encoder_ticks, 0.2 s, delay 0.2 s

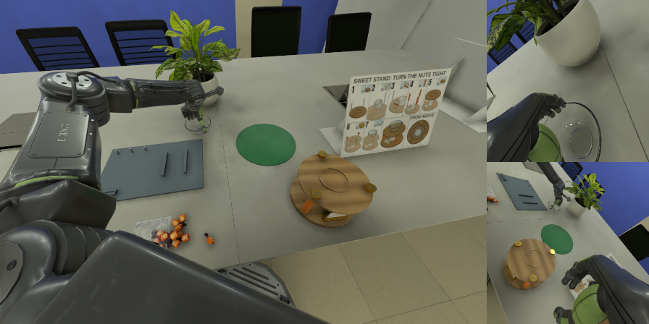R joints 130 67 -98 90 -54 89 151, 423 -320 344, -2 -2 -100, 51 86 -3, 36, tips 15 21 125, 23 72 125, 6 73 125, -10 40 66, -22 39 60. L joints 101 48 -121 74 65 -64 88, 605 433 45, -1 0 -100, -62 -78 1, 96, tips 15 24 116, 21 -111 121, 4 -109 124, -13 -106 121, -28 -104 102. Torso joints 298. Base. Head 20 50. Camera 94 26 512, 60 22 -77, 34 -94 0
3532,2815,933,3066,1431,3060,3766,36,15,21,125,23,72,125,6,73,125,-10,40,66,-22,39,60,3194,2593,668,2885,2786,1321,3053,96,15,24,116,21,-111,121,4,-109,124,-13,-106,121,-28,-104,102,298,0,0,2048,2277,2621

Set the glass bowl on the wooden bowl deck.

3533,2816,933,3067,1431,3060,3767,36,15,21,125,23,72,125,6,73,125,-10,40,65,-21,39,60,3221,2608,679,2906,2794,1301,3022,96,15,9,121,20,-97,126,4,-103,125,-13,-102,123,-28,-102,104,298,0,0,2048,2277,2621
